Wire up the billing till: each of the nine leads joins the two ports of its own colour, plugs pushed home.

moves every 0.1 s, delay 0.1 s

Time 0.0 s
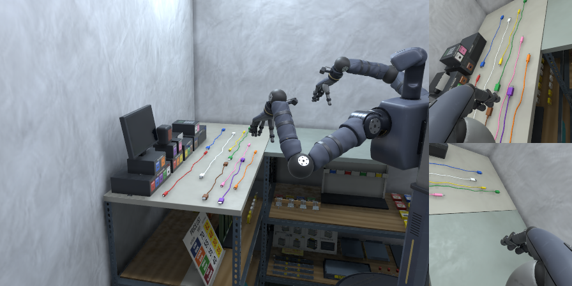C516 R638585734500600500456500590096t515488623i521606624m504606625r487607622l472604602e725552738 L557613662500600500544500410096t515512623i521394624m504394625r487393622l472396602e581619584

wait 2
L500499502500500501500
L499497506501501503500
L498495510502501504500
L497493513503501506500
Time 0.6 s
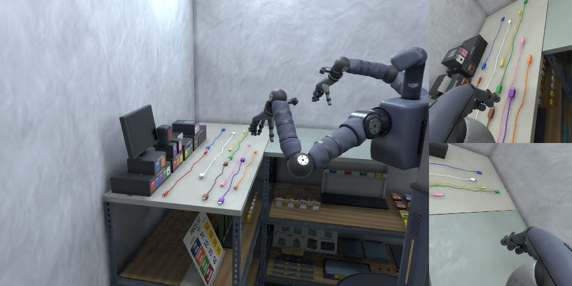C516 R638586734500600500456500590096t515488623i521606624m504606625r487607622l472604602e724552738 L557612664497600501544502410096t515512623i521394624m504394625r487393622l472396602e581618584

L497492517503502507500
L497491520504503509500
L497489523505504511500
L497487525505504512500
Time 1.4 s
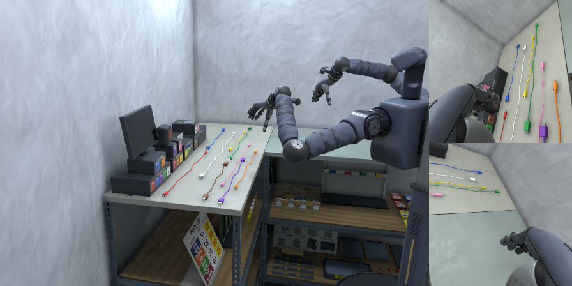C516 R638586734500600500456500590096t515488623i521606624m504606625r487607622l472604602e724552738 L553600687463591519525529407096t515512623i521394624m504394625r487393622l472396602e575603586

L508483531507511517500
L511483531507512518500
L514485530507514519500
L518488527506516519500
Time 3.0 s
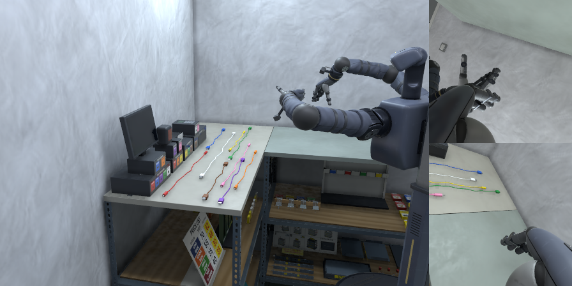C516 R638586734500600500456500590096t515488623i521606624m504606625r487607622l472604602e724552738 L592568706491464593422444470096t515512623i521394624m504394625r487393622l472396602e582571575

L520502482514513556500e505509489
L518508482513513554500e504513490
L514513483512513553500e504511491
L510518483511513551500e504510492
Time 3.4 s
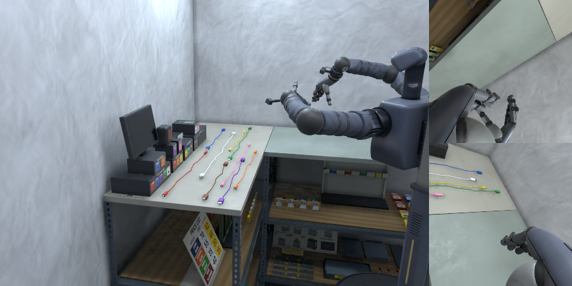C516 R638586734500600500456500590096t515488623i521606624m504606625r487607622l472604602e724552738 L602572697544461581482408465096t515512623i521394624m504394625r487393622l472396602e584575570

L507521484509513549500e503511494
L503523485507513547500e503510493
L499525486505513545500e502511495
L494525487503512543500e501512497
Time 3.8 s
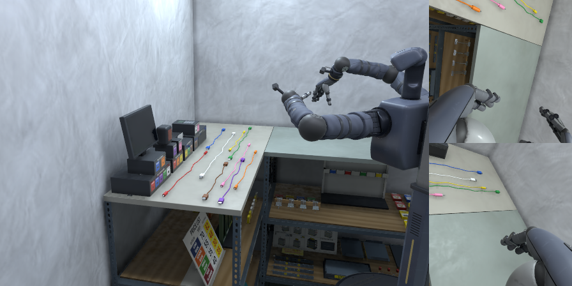C516 R638586734500600500456500590096t515488623i521606624m504606625r487607622l472604602e724552738 L605582691574492567533418454096t515512623i521394624m504394625r487393622l472396602e585578568

L490524487502511541500e502511496
L487522488501511538500e501511497
L485520490500510535500e500511498
L484518491499509532500e500509499
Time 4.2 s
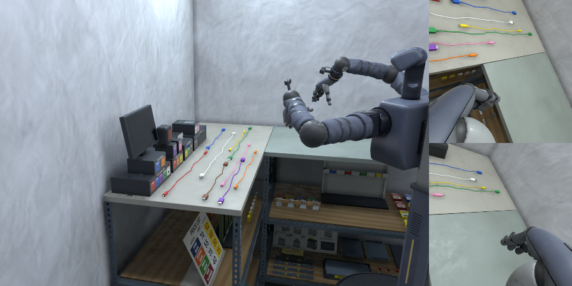C516 R638585734500600500456500590096t515488623i521606624m504606625r487607622l472604602e724552738 L600594685575538554566451443096t515512623i521394624m504394625r487393622l472396602e586583566

L483516491498507529500e500509500
L483513492497506526500e499509498
L483511492497506523500e499506500
Re499500500 L484509493497505521500e500506500
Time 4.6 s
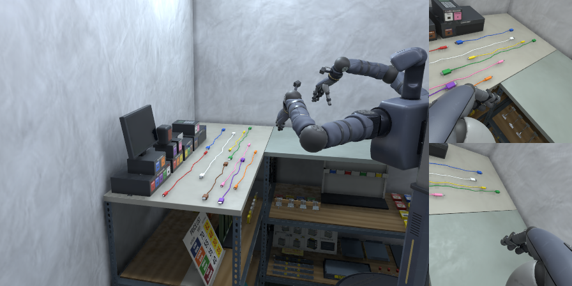C516 R638586734500600500456500590096t515488623i521606624m504606625r487607622l472604602e724552738 L590603680555572543574482435096t515512623i521394624m504394625r487393622l472396602e586588565

L486506495497504518500e500506499
L489504496497503514500e499505502
L491504496498502511500e500505501
L493503497498502509500
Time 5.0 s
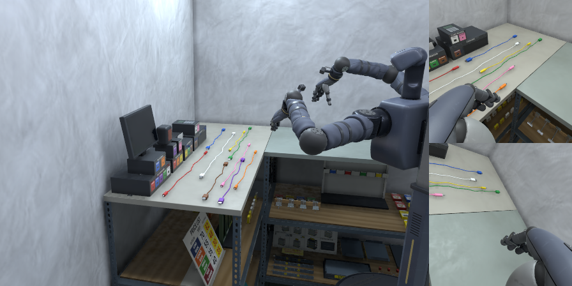C516 R638586734500600500456500590096t515488623i521606624m504606625r487607622l472604602e724552738 L584606678539584538573497432096t515512623i521394624m504394625r487393622l472396602e586591566

L495501498499501506500
hold
hold
L500500500500500500500
B500500504
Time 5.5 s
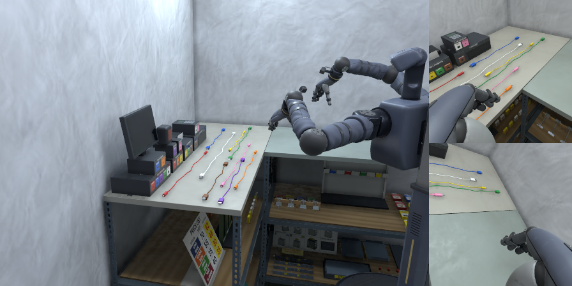C516 R638586734500600500456500590096t515488623i521606624m504606625r487607622l472604602e724552738 L583606677535586537573500431096t515512623i521394624m504394625r487393622l472396602e586591565

B500500513
B500500524
L499500498 B500500535
B500500545
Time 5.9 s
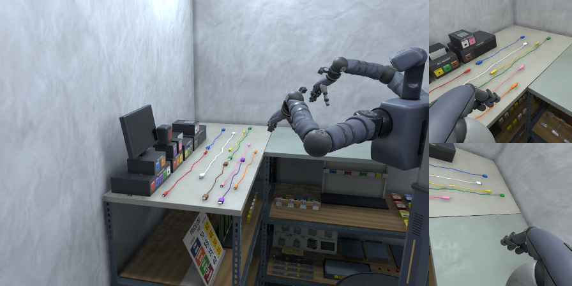C516 R631586729500600500450500586096t515488623i521606624m504606625r487607622l472604602e717552739 L580606669532587539577500436096t515512623i521394624m504394625r487393622l472396602e591591557

R499500498 B500500553
B500500560
B500500566
R500499500 L500500499 B500500571
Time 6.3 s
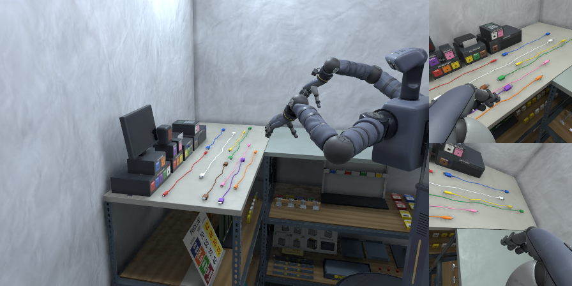C516 R614586713500600500435500576096t515488623i521606624m504606625r487607622l472604602e696552738 L574606644524586544587500451096t515512623i521394624m504394625r487393622l472396602e606591537

B500500575
L501500499 B500500577
B500500578
L501499500 B500500577
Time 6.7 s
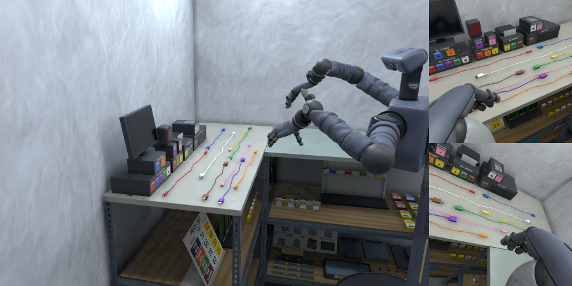C516 R596586688500600500419500558096t515488623i521606624m504606625r487607622l472604602e671552732 L574606612513586549596500473096t515512623i521394624m504394625r487393622l472396602e630591515

B500500574
B500500570
B500500565
B500500558
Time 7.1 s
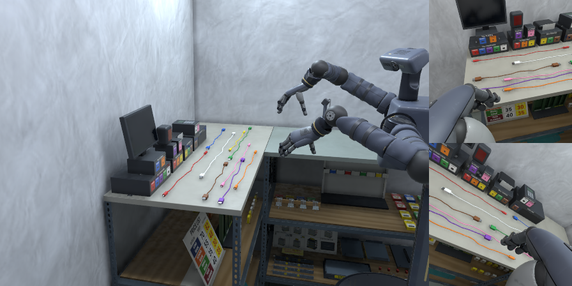C516 R586585665500600500409500541096t515488623i521606624m504606625r487607622l472604602e653552724 L580606586504586550600500492096t515512623i521394624m504394625r487393622l472396602e650591504

L500500501 B500500550
B500500541
B500500531
R500500502 B500500521
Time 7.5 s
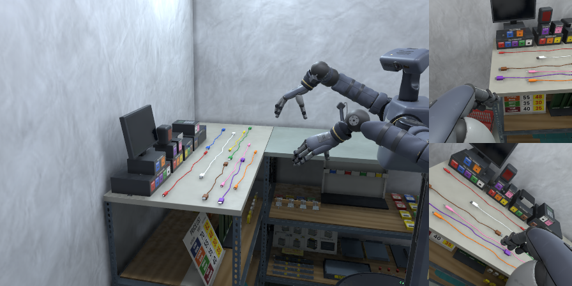C516 R582585647500600500404500528096t515488623i521606624m504606625r487607622l472604602e639552715 L587606568496586550600500507096t515512623i521394624m504394625r487393622l472396602e671591496

L500500502 B500500511
R501500502 B504500503
L499499502 B514500499
B528500499
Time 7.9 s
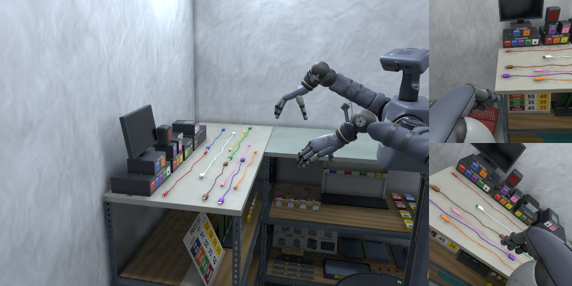C516 R581585644500600500403500525096t515488623i521606624m504606625r487607622l472604602e635552712 L588606565495586550599500510096t515512623i521394624m504394625r487393622l472396602e675591495

B541500499
L495503501 B551500500
B557500500
B559500500
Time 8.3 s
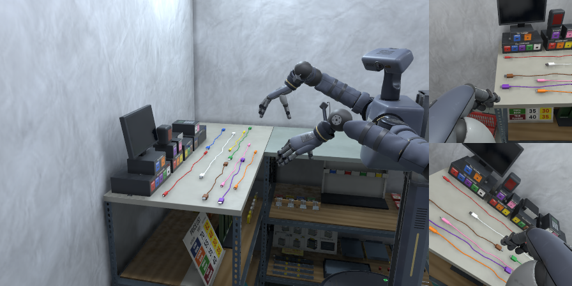C516 R562585649500600500403500525096t515488623i521606624m504606625r487607622l472604602e619552716 L569606570495586550600500510096t515512623i521394624m504394625r487393622l472396602e659591499

B557500500
B553500500
B545500500
B534500500
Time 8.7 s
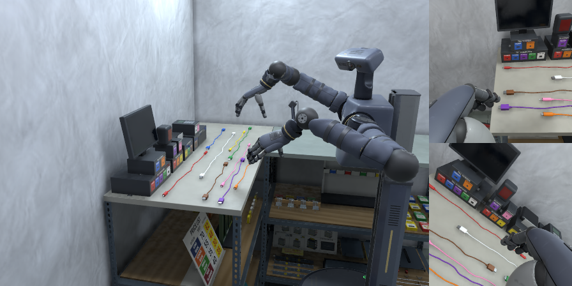C516 R538586655500600500403500525096t515488623i521606624m504606625r487607622l472604602e594552723 L544606576495586550600500510096t515512623i521394624m504394625r487393622l472396602e634591505

B521500500
hold
B501500500
B501500500
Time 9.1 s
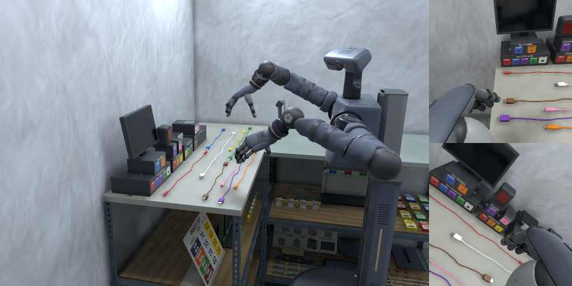C516 R530586657500600500403500525096t515488623i521606624m504606625r487607622l472604602e584552725 L537606578495586550600500510096t515512623i521394624m504394625r487393622l472396602e624591508

R500500500 B502500500
B503500500
B504500500
B505500500
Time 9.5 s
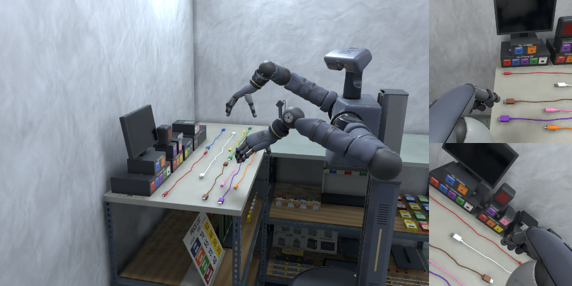C516 R529586657500600500403500525096t515488623i521606624m504606625r487607622l472604602e583552725 L536606579495586550600500510096t515512623i521394624m504394625r487393622l472396602e624591508

B506500500
B507500500
B507500500
B508500500
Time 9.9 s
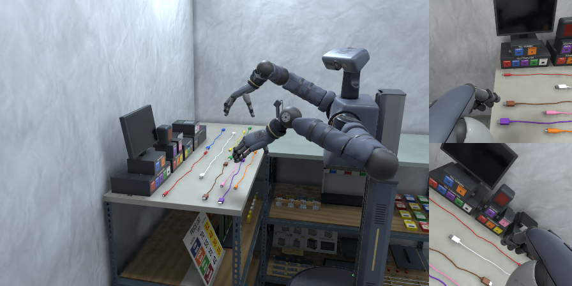C516 R527585658500600500403500525096t515488623i521606624m504606625r487607622l472604602e581552726 L534606579495586550600500510096t515512623i521394624m504394625r487393622l472396602e621591509

B509500500
B509500500
B509500500
B510500500
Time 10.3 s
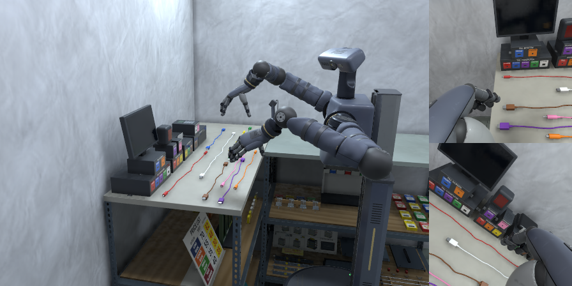C516 R523586659500600500403500525096t515488623i521606624m504606625r487607622l472604602e576552727 L529606580495586550600500510096t515512623i521394624m504394625r487393622l472396602e616591510

B510500500
B510500500
B510500500
B511500500
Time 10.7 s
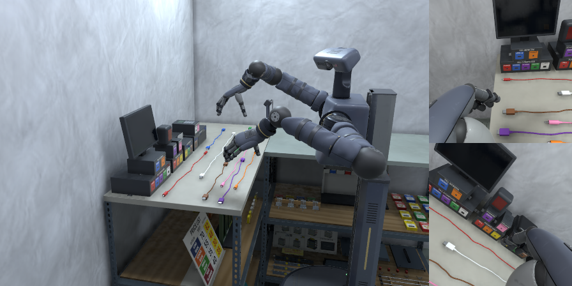C516 R519586660500600500403500525096t515488623i521606624m504606625r487607622l472604602e573552728 L526606581495586550600500510096t515512623i521394624m504394625r487393622l472396602e613591511

B511500500
B510500500
B510500500
B510500500
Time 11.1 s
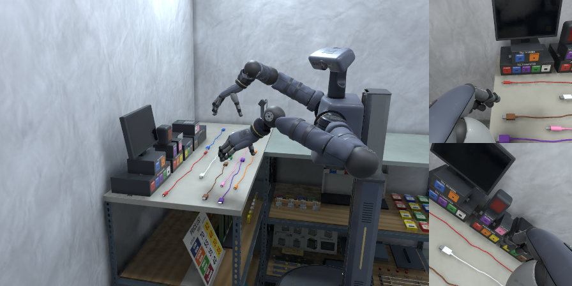C516 R514586661500600500403500525096t515488623i521606624m504606625r487607622l472604602e567552730 L520606583495586550600500510096t515512623i521394624m504394625r487393622l472396602e607591512

B510500500
B509500500
B509500500
B508500500
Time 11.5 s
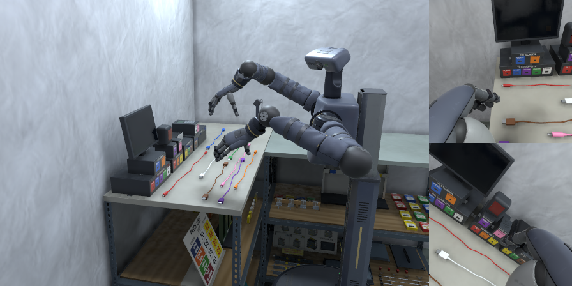C516 R510586662500600500403500525096t515488623i521606624m504606625r487607622l472604602e564552730 L517606583495586550600500510096t515512623i521394624m504394625r487393622l472396602e604591513

B507500500
B507500500
B506500500
B505500500
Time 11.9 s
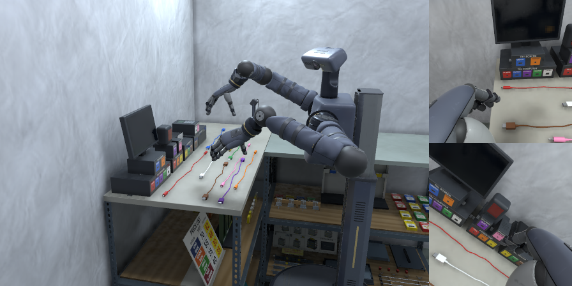C516 R507585663500600500403500525096t515488623i521606624m504606625r487607622l472604602e561552731 L514606584495586550600500510096t515512623i521394624m504394625r487393622l472396602e601591514

B505500500
B504500500
B503500500
hold
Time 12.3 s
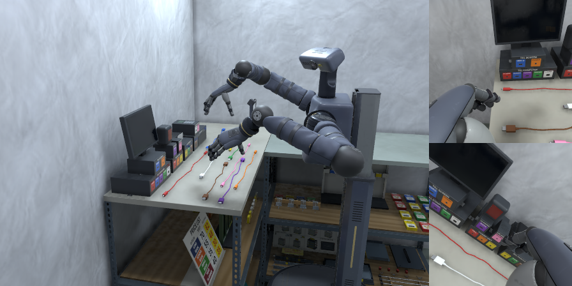C516 R505586664500600500403500525096t515488623i521606624m504606625r487607622l472604602e558552732 L512606585495586550600500510096t515512623i521394624m504394625r487393622l472396602e599591515

hold
hold
hold
hold
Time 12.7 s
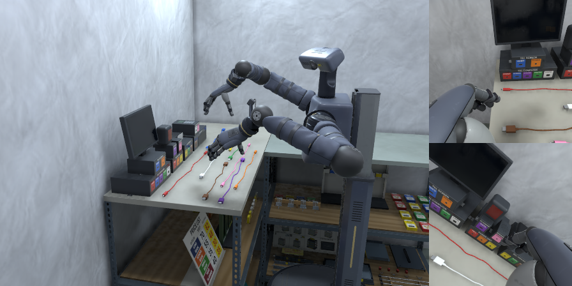C516 R505585664500600500403500525096t515488623i521606624m504606625r487607622l472604602e558552732 L512606585495586550600500510096t515512623i521394624m504394625r487393622l472396602e599591515

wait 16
Rm500499500
Ri498500500m500485500r500492501l500499501
Ri496500500m500453485r500462496l502480507
Ri495500500m501445465r502437471l505448498
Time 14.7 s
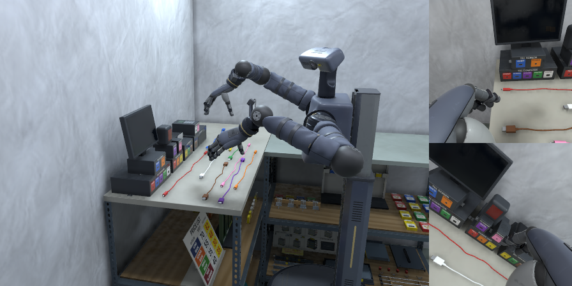C516 R505586664500600500403500525093t515488623i519606624m504587624r487594623l472600605e558552732 L512606585495586550600500510096t515512623i521394624m504394625r487393622l472396602e599591515

Rm502457453r502446450l507437471
Ri498500500m502481463r502472451l505457452
Rr501495472l502486460
Rl500500482
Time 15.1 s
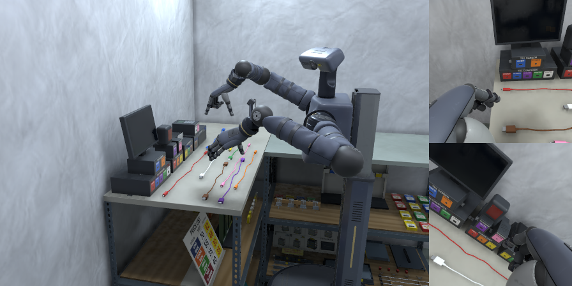C516 R505586664500600500403500525072t515488623i516605624m506544576r490540570l478538565e558552732 L512606585495586550600500510096t515512623i521394624m504394625r487393622l472396602e599591515

Rr500501497l500501496
R498509500497500501500t500508501i499492501r500500498l501500498
R493525500493500502500t500512501i499489501
R490537501490501502500t500513501i500488501
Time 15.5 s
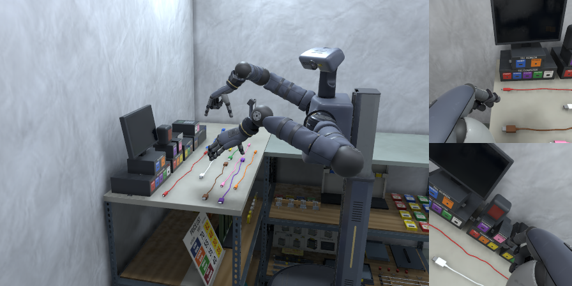C516 R504591663498600495403500525061t515495624i515598625m506543574r490540566l479539560e558556734 L512606585495586550600500510096t515512623i521394624m504394625r487393622l472396602e599591515

R489540501489501503500t500512500i500487500
R490539500489500503500t500513500i500487500
R490539500489500503500t500513500i500488500
R490540499489501503500t500513500i500487500
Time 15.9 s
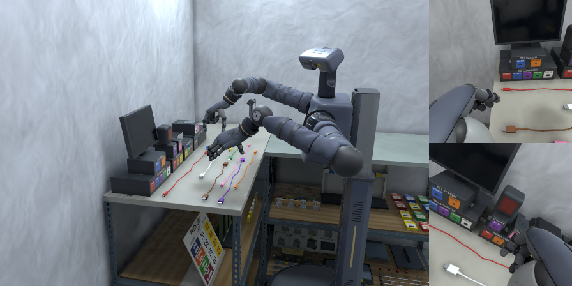C516 R499606663495598481403500526041t515508624i515584625m506543574r490540566l479539560e556566740 L512606585495586550600500510096t515512623i521394624m504394625r487393622l472396602e599591515

R490540499489501503500t500511500i500488500
R490539500489500503500t500509500i500495500
R490539500489500503500t500501500i500496500
R490540500489501504500t500502500
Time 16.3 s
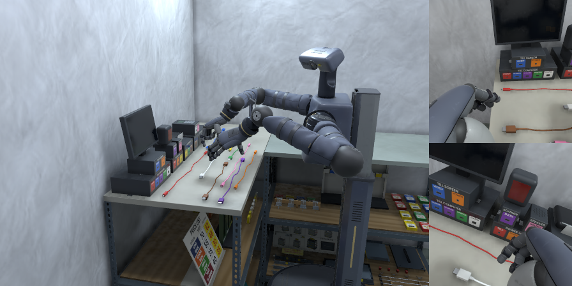C516 R494626662490592462403501526022t515521624i515573625m506543574r490540566l479539560e556584747 L512606585495586550600500510096t515512623i521394624m504394625r487393622l472396602e599591515

R489540500489501504500t500503499i500495499
R492530500492500502500t501519495i502481495m500500498r500500498l500501498
R497514500496500501500t500504499i500496499m500501500r501500500l500501500
Rt501515497i502486497m500501498r500500498l500500498
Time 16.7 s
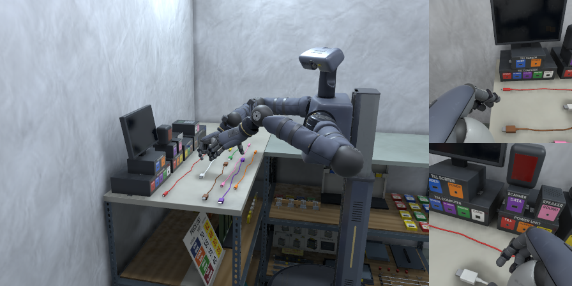C516 R490638661487587452404501527007t516530622i516561623m506543573r490540565l479539559e558594749 L512606585495586550600500510096t515512623i521394624m504394625r487393622l472396602e599591515

Rt500491503i499510503m500500501r500500501l500500501
Rt500492502i499509502m500500501
Rt499490502
hold
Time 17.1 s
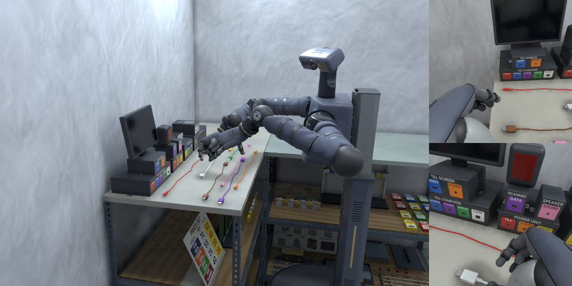C516 R490638661487587452404500527017t515525624i515569625m506544574r490540566l478539559e558595750 L512606585495586550600500510096t515512623i521394624m504394625r487393622l472396602e599591515

R499499501
hold
hold
hold
R498508492500499500500
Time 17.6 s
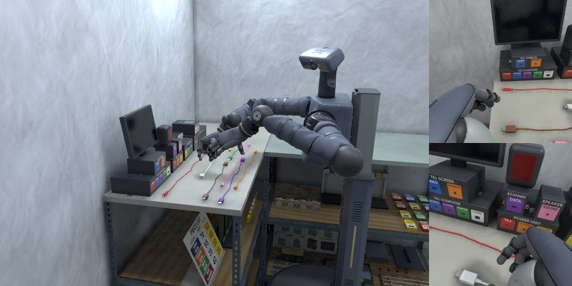C516 R490638661487587452404500527019t515523624i515570625m506544574r490540566l478539560e558595750 L512606585495586550600500510096t515512623i521394624m504394625r487393622l472396602e599591515

R496516483500498500500
R495520480500498500500
R495519482
R497519485500499500500
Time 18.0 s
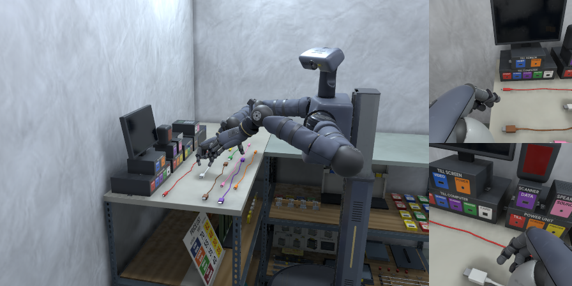C516 R488645654488587451403500524019t515523624i515570625m506544574r490540566l478539560e555600743 L512606585495586550600500510096t515512623i521394624m504394625r487393622l472396602e599591515

R498518490
R499514495
R500510498
hold
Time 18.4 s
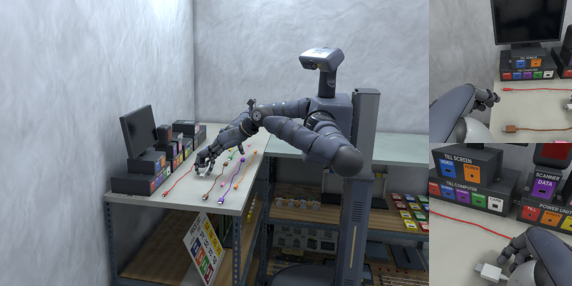C516 R487651650489587451403500524019t515523624i515570625m506544574r490540566l478539560e554603740 L512606585495586550600500510096t515512623i521394624m504394625r487393622l472396602e599591515

R500501500
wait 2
Rt500504500i500496500
hold
Ri500495500
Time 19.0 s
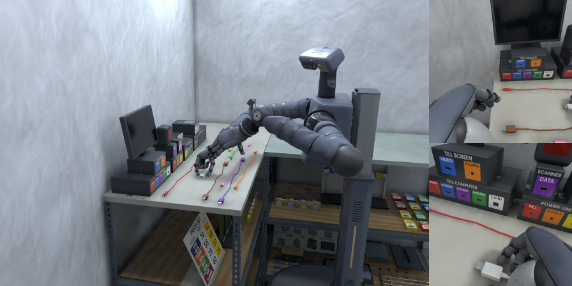C516 R487652650488587451403500524018t515524624i515570625m506544574r490540566l478539560e554603740 L512606585495586550600500510096t515512623i521394624m504394625r487393622l472396602e599591515

Rt500504500i500495500
Rt499504500i500495500
Ri500495500
Rt499504500i500494500
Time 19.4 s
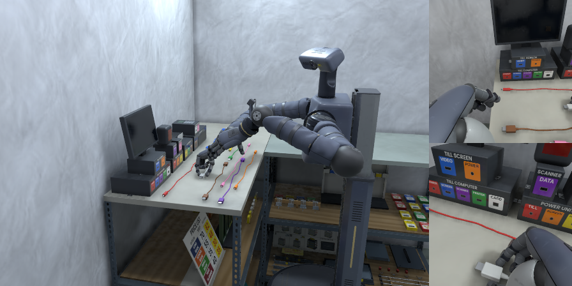C516 R487652650488587451403500524010t516529624i515564626m506544574r490540566l478539560e554603740 L512606585495586550600500510096t515512623i521394624m504394625r487393622l472396602e599591515

Rt499504500i500494500
Rt499500500i500498500
Rt500505498i501493497m500500499r500500499l500500499
Rt501511496i502488495m500500497r500500497l501500497
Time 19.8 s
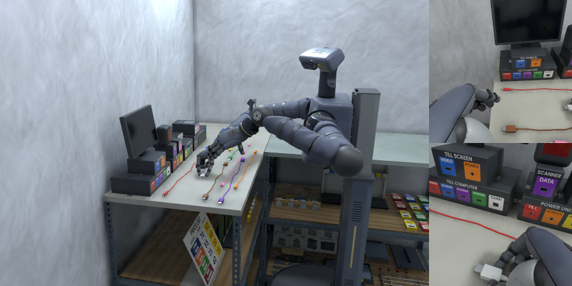C516 R487652650488587451403500524007t515530625i515561626m506544574r490540566l478539560e554603740 L512606585495586550600500510096t515512623i521394624m504394625r487393622l472396602e599591515

Rt501515496i502486495
R500498500t501515496m500500497r500500497
R500494500t501514496i502488496m500500497r500500497l501500498
R500484500t501511497i502489497m500500497l501500498
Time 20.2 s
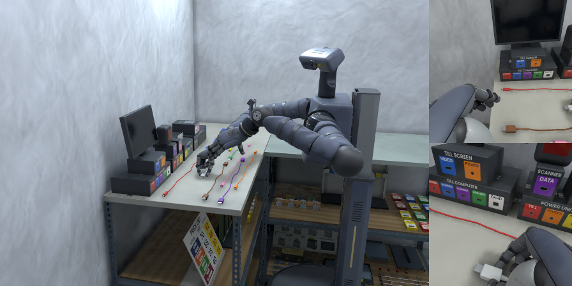C516 R488652650489587451403500524006t516531624i516560625m506544571r490540563l479539557e554603740 L512606585495586550600500510096t515512623i521394624m504394625r487393622l472396602e599591515

R500472500t500507498i501493498m500500497r500500497l500500498
R500464500t500505499i501494499m500500497r500500497l500500498
R500461500i501494498m500500497r500501498
R500470500m500500497l500501499
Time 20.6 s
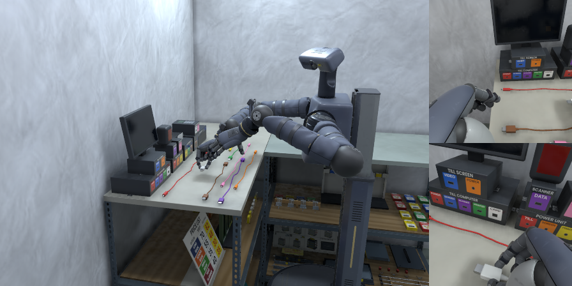C516 R488639650488587451403500524007t515531624i516561626m507544567r490540559l479540554e553595741 L512606585495586550600500510096t515512623i521394624m504394625r487393622l472396602e599591515

R500486500l500501499
Rt501507498r499502499
hold
hold
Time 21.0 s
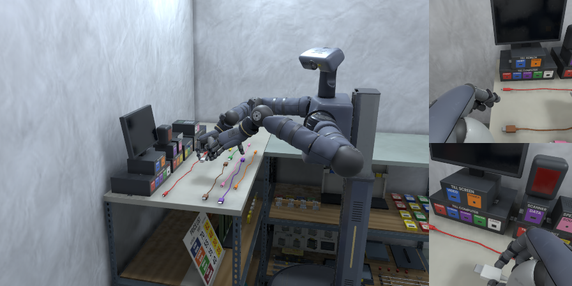C516 R487633650488587451403500524007t515530624i516560625m507544565r490541558l479540553e553593741 L512606585495586550600500510096t515512623i521394624m504394625r487393622l472396602e599591515

B500500503
B500500511
B500500524
L501500499 B500500536
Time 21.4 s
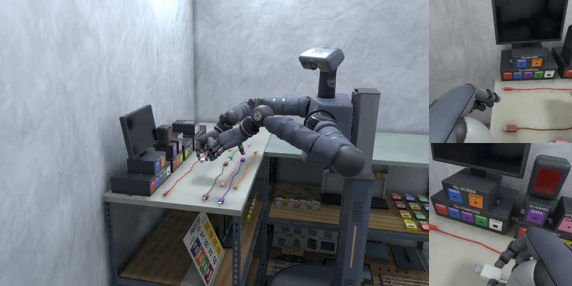C516 R487634647489587451402500522007t515531624i516561625m507544565r490542558l478541553e550593738 L513606583494586550599500512096t515512623i521394624m504394625r487393622l472396602e603591514

R501500498 L501500498 B500500547
R501500498 L501500498 B500500556
B500500563
R500500499 B500500569
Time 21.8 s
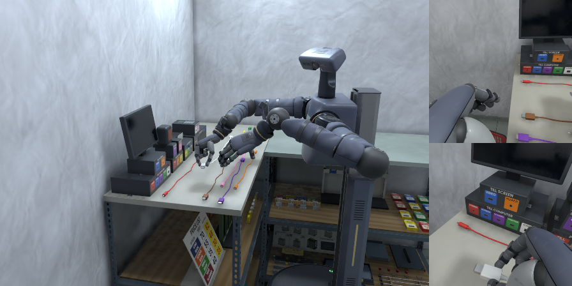C516 R489634628496587450400500509007t515531624i516561625m507544565r490542558l478541553e540593728 L523606567487586549597500525096t515512623i521394624m504394625r487393622l472396602e619591511

B500500573
B500500575
L501500500 B500500574
B500500572
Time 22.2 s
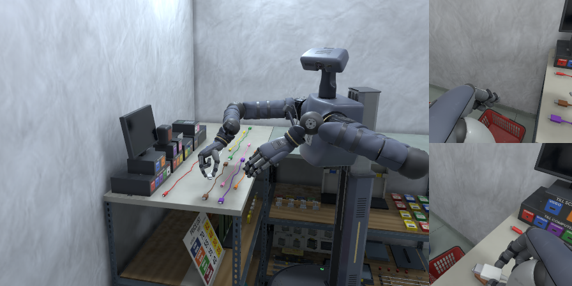C516 R498634593508587451401500484007t516531624i516561625m507544565r490542558l478541553e521593699 L546606543476586544588500548096t515512623i521394624m504394625r487393622l472396602e658591514

B500500568
R500499501 B500500562
B500500554
B500500544
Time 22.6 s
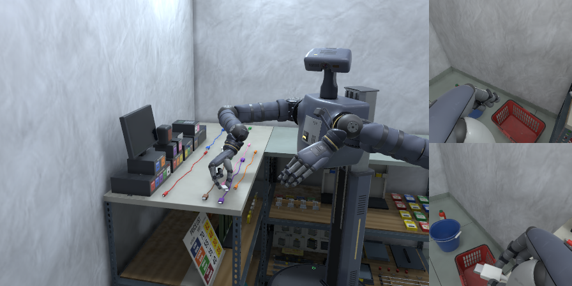C516 R512634567518587454407500464007t516531624i516561625m507544565r490542558l478541553e513593677 L569606528467586538576500565096t515512623i521394624m504394625r487393622l472396602e683591521

L499499501 B500500533
R499500502 B500500521
B500500510
L498500501
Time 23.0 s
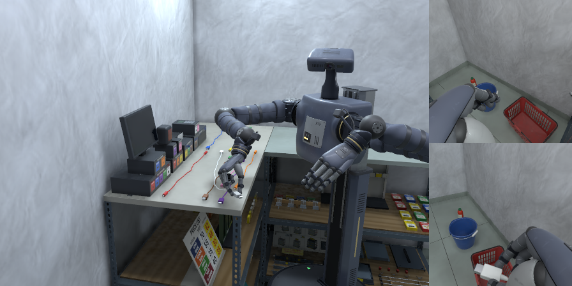C516 R519634557522587455410500456007t516531624i516561625m507544565r490542558l478541553e511593669 L580606523464586535570500571096t515512623i521394624m504394625r487393622l472396602e691591525

R499500501
hold
hold
hold
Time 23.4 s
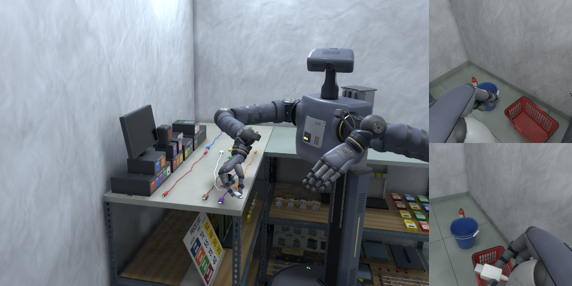C516 R519634557522587455410500456007t516531624i516561625m507544565r490542558l478541553e511593669 L580606523464586535570500572096t515512623i521394624m504394625r487393622l472396602e692590525

R494500512500508500500
R489500523500516500500
R487501527500519500500
R487501527500519501500t502508498i501493498
